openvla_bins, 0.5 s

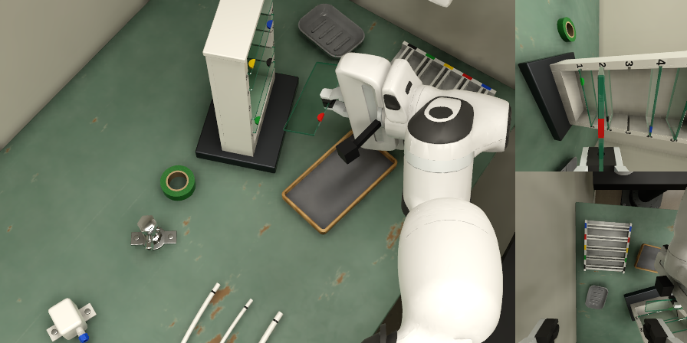R 303 -293 1068, 4 44 90, -54 77 -35, 80. L 118 -118 1166, -87 -19 45, -28 -57 -77, 4. Camera 1170, -4 -44 -90

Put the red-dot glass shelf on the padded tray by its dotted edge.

128 128 128 128 128 128 255 145 167 134 98 190 133 0
